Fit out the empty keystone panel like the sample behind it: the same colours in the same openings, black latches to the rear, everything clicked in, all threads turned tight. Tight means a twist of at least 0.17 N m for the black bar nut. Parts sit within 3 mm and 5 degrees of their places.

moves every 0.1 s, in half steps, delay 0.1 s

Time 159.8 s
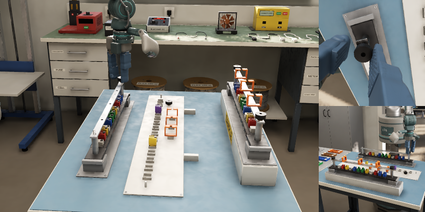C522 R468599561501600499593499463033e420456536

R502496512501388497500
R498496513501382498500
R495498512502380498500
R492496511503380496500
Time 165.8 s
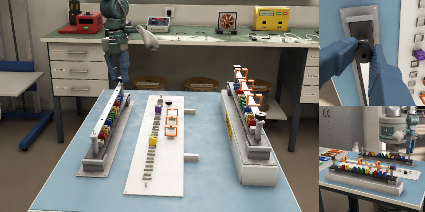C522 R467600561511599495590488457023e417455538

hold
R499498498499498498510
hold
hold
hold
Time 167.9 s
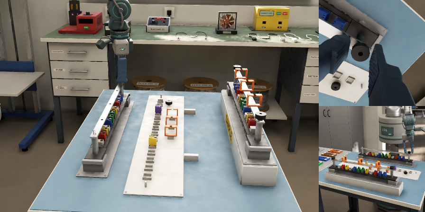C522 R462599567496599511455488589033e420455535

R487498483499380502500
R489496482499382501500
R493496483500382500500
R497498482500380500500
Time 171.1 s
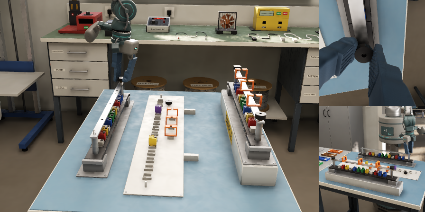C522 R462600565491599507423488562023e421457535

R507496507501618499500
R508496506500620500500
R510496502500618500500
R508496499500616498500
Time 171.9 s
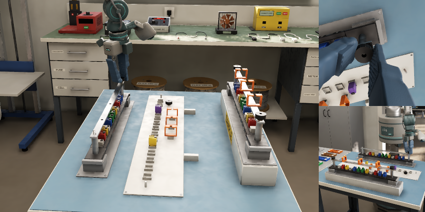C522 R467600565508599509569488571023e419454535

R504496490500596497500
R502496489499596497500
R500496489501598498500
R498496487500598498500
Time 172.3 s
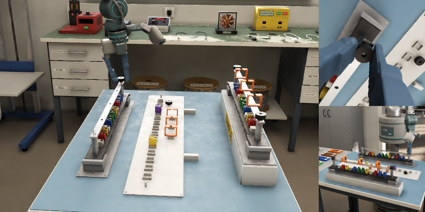C522 R467600563512599501599488508023e418454537

R496496488500592498500
R496496490500574498500
R498496494499540498500
hold
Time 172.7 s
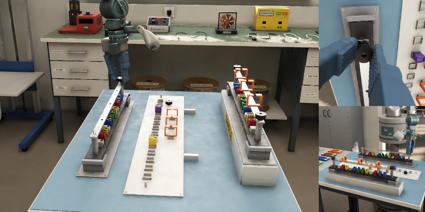C522 R467600561511599495590488458023e417455539

R499496498
hold
R499496498499500498510
hold
hold
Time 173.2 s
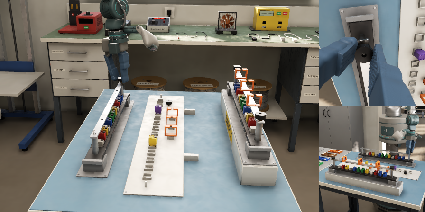C522 R467600561512599495589487457033e417455539

hold
R498496501500486500500
R502494503500454500500
R505492506500426500500
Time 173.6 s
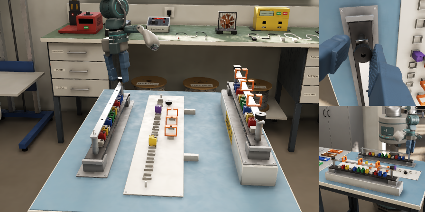C522 R468600562512599497597487478033e417454538

R501492508500410500500
R497496513502402500500
R492498512502402500500
R492498511500402500500
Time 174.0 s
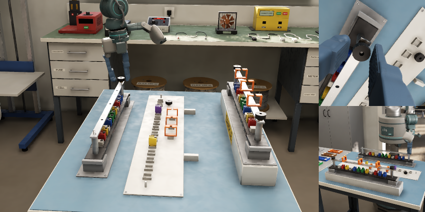C522 R468599564512599505592487538033e418454537

R490496509500402500500
R488496509502402501500
R486496507502400501500
R484498506501394502500
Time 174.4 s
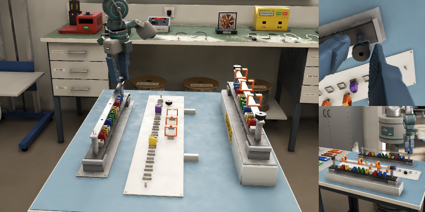C522 R466599566506599511543488589033e419454535

R481498504501388502500
R480496498502384499500
R481496494502380500500
R481496490502380500500
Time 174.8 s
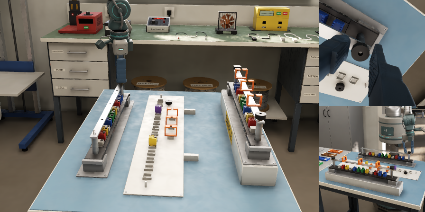C522 R463599566497599511461488591033e420455535

R485498488499380502500
R488498485499380502500
R490498485500380500500
R493498481500380500500
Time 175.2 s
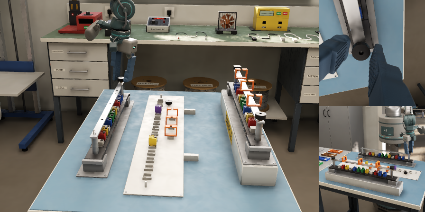C522 R460599564489599504405488528033e420456535

R497496480500380500500
R502496482498382500500
R504496482498382500500
R507498485500380500500
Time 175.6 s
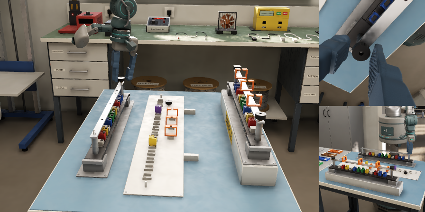C522 R461599560490599494418488444033e420457537

R510498487500380500500
R513498490499382499500
R514496493499384498500
R512496498499394498500
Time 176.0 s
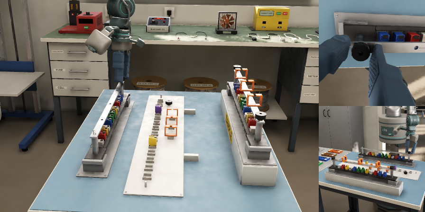C522 R464599558499599488492488401033e419456538

R510496500500412500500
R504500502500446500500
R499504504500480498483
hold
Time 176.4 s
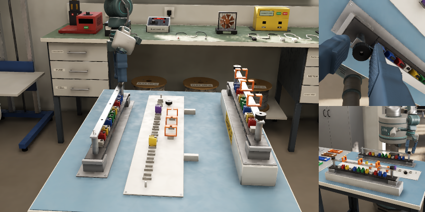C522 R466600559504599489534488407031e418456539

hold
hold
R499496498500506500500
R495496496500532500492
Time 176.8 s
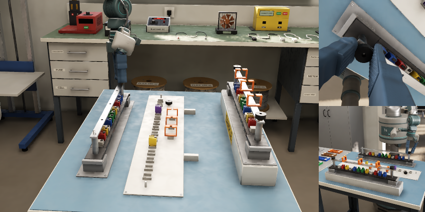C522 R465600560504599489533488406023e418456539

R491496495500566500500
R488496498500594500500
R486496499500612500500
R484496502500620500500
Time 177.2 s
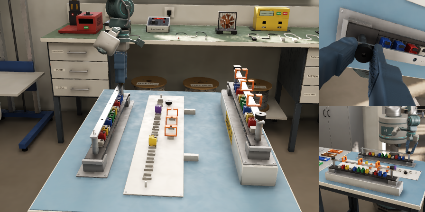C522 R463600560497599489472488405023e419457539

R485496506500622500500
R488496508500622500500
R489496509500620500500
R491496511500620500500
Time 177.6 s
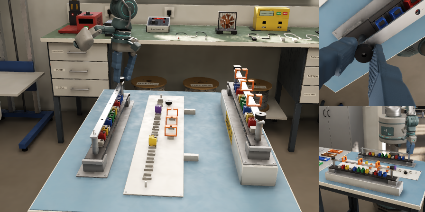C522 R461600561490599495408489461023e420458537

R494496513500622500500
R497496512500622500500
R499496512502622500500
R502496512502622499500
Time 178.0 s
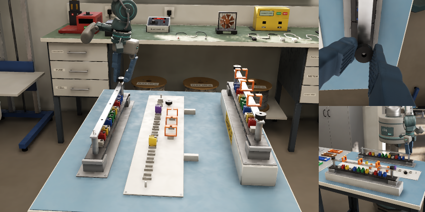C522 R462600564490599506412489547023e421457535

R505496509500622500500
R507496507500620500500
R508496505500620500500
R510496502501620498500
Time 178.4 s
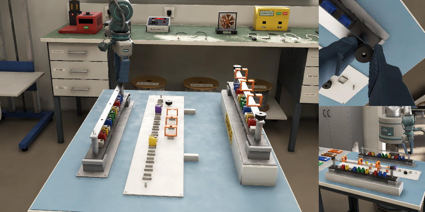C522 R464600566498599512480488597023e420455534

R508496499500618498500
R508496497500612500500
R507496496502604499500
R505496493502600499500
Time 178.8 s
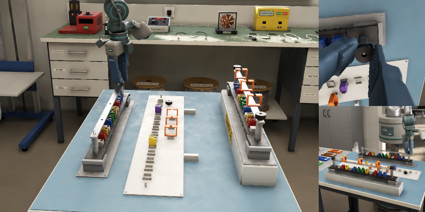C522 R466600565507599510558488581023e419454535

R504496492500600497500
R504496490500598497500
R502496489501598498500
R500496489500600500500
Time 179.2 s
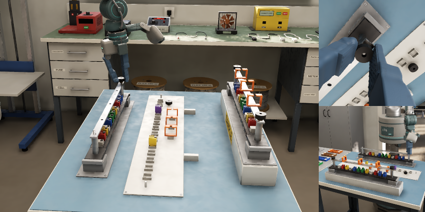C522 R467600563512599503597487523023e418454537

R498496487500598500500
R496496488500592498500
R496496491500568498500
R498496494499532498500
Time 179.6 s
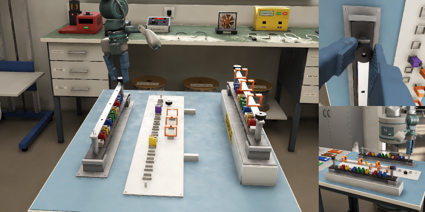C522 R467600561511599496591488461023e417455538

hold
hold
R499496498500500500510
hold
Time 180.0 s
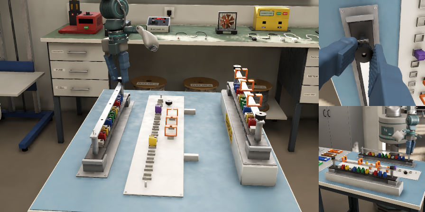C522 R467600561511599495590488458023e418455538

R499496498499500498500
hold
hold
hold
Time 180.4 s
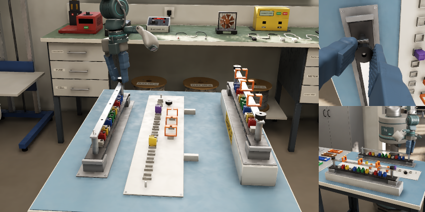C522 R467600561511599495590488457023e417455539

hold
R497496499
R497496499500494500500
R501494502500468500500
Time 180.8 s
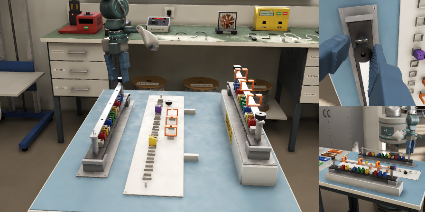C522 R467600561512599495590487459033e417455539

R505492504500438500500
R503492507500416500500
R499494513502404499500
R494496515502400500500
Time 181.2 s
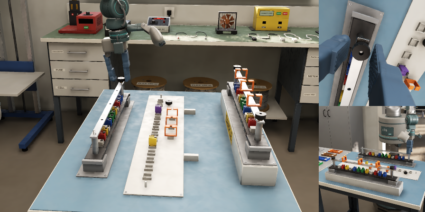C522 R468599564513599503596487523033e418454537

R491498513502400500500
R491498510500402500500
R489496508500402500500
R487496508502400501500
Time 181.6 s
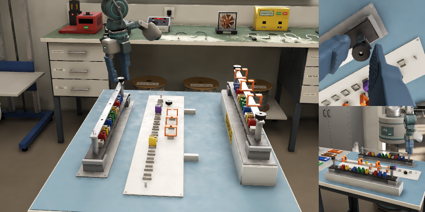C522 R467599566509599509564488576033e418454536

R484496507501396501500
R482498502503390501500
R480498499503388501500
R481496497500388500500
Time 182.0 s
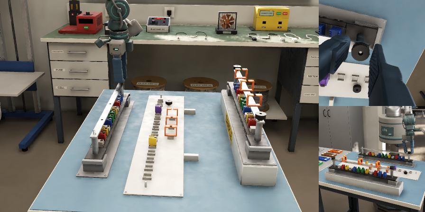C522 R464599567500599512491488599033e419454535

R482496494500388500500
R484496490500388500500
R486498487501388503500
R488498486500388503500
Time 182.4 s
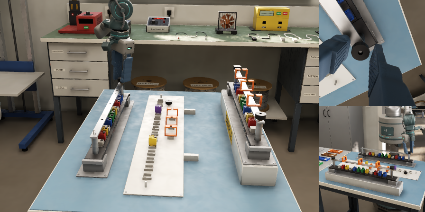C522 R461599565491599508421488560033e420456535

R491498484500390500500
R494496481500390500500
R497496482500388500500
R500498484498388500500
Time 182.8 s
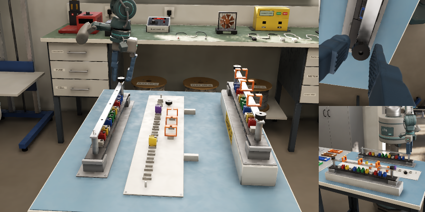C522 R460599561489599498405488472033e420457536

R504498484498390500500
R507496485500394500500
R507496488500406500500
R507498492498426499500
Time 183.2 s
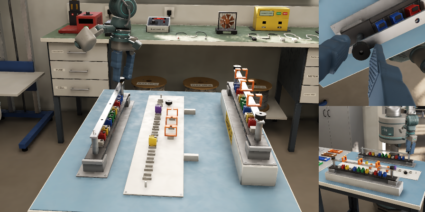C522 R462599559493599491442488419033e419457538

R504502499499460498500
R502504503500488500483
hold
hold
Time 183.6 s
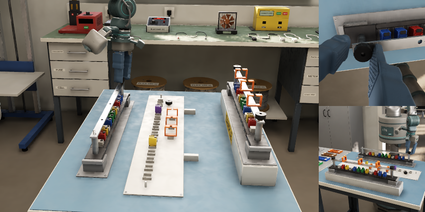C522 R463600560495599489458488410023e419458539

hold
hold
R496496497499500498492
hold
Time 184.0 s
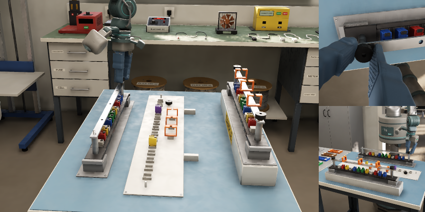C522 R463600560495599489458488410023e419458539

hold
R493496499500532500500
R489496501500568500500
R489496505500592500500
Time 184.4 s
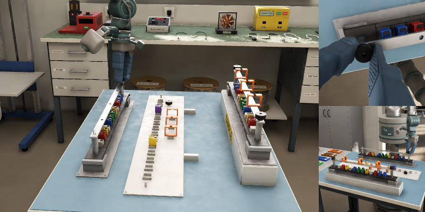C522 R462600560493599490438488422023e420458538

R488496508500604500500
R490496510500612500500
R492496512500612500500
R495496511500612500500
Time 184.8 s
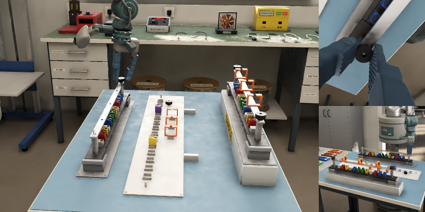C522 R461600563488599500401488500023e421458536

R498496512502612500500
R500496512502612500500
R502496510500606500500
R502496506500582500500
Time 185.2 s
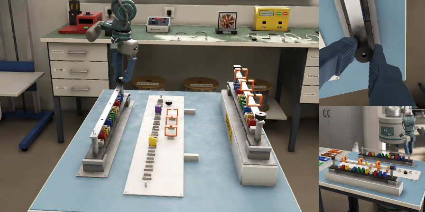C522 R462600565491599508425488565023e421457535

R501496504501554499500
R500496503501540498500
R499496502500538500500
R499496502500536500500
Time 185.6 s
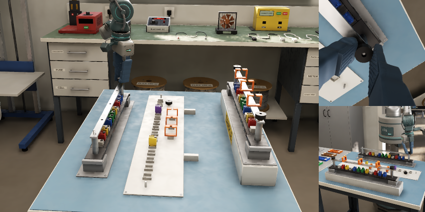C522 R463600565495599511452488587023e421456534

R501496503500542500500
R503496503500568500500
R508496502500596500500
R508496499500608498500
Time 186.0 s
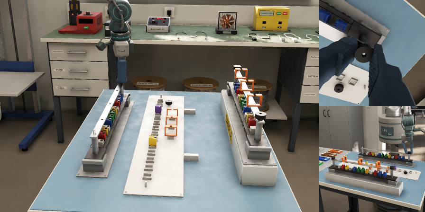C522 R464600566500599512498488599023e420455534

R508496498500606498500
R506496499500580500500
R502496499500550500500
R501496497500536500500
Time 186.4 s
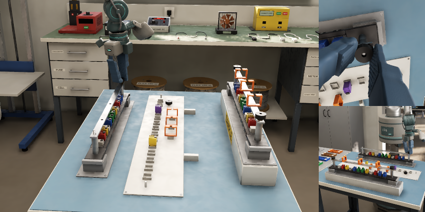C522 R466600565507599510554488584022e419454535

R497498500500492500500
hold
hold
hold
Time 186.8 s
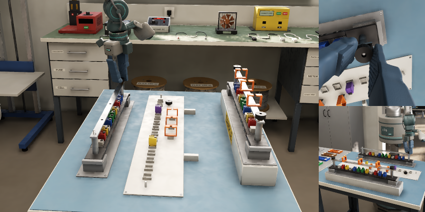C522 R466600565506599510551488585022e419454535

hold
R499496498502508499500
R502496499502518499500
R502496499500524500500
R502498499500524500500
R502498499500516500500
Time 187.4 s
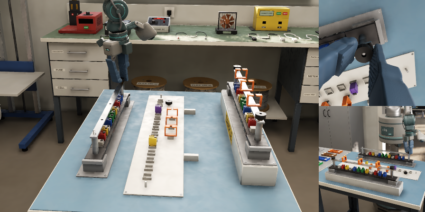C522 R466600565507599509561488579023e419454535

hold
hold
R500496500501502499511
hold
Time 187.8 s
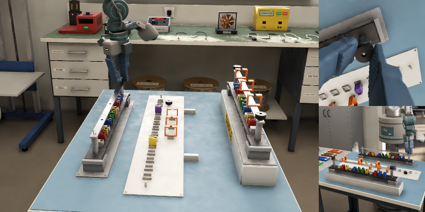C522 R466600565507599509564488576023e419454535

hold
hold
hold
hold
R499496501
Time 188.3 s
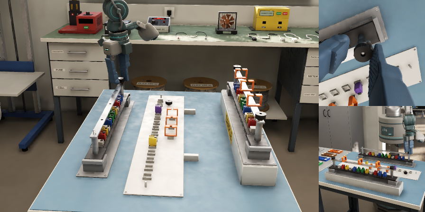C522 R467600565508599509565488575034e419454535

R501490501
R510472502500498500500
R524456502497494500500
R549454502496484501500
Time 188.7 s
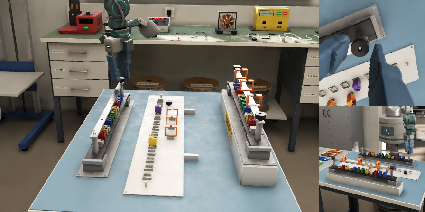C522 R470595566508599509563488577034e418452534

R576462506496474504503
R593476508494466505500
R595490507494460505500
R591504506494456502500
